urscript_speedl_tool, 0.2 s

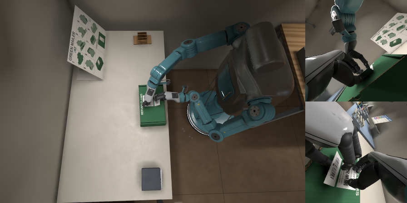R -5 1119 384, -20 98 5, -34 -2 -94, 31, tips 15 23 124, 21 68 125, 4 70 125. L 66 1107 387, -74 67 -6, 67 74 6, 18, tips 15 -29 124, 21 -62 125, 4 -63 125. Base. Camera 1218, 3 95 32, 100 -3 0

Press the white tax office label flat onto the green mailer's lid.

speedl(in_tool([0.000, 0.000, 0.000, 0.00, 0.00, 0.00]), a=5) # right
rq_move(164) # right
set_thumb([0.000, 0.000, 0.000]) # right
set_index([0.000, 0.008, 0.002]) # right
set_middle([0.000, 0.000, 0.000]) # right
speedl(in_tool([0.004, -0.005, -0.005, 0.00, 0.00, 0.00]), a=5) # left
rq_move(188) # left
set_thumb([0.001, 0.011, 0.001]) # left
set_index([0.000, -0.001, 0.005]) # left
set_middle([0.000, 0.000, 0.000]) # left
set_base([0.000, 0.000, 0.00])
